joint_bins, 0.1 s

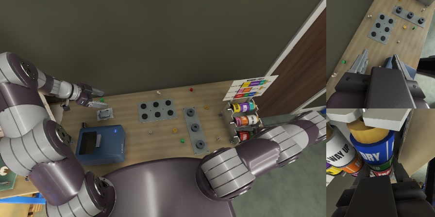R joints 75 86 -1 71 -138 -58 151, 282 -524 56, 45 50 -74, -84 -3 -54, 65. L joints 21 42 10 95 -127 -53 42, 500 206 277, 17 -62 -76, -97 -26 -1, 69. Torso joints 893. Base. Camera 10 -13 904, 53 -9 -85, -16 -99 0

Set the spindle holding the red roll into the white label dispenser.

128 128 128 128 128 128 128 175 128 128 128 128 128 128 128 187 128 128 128 128
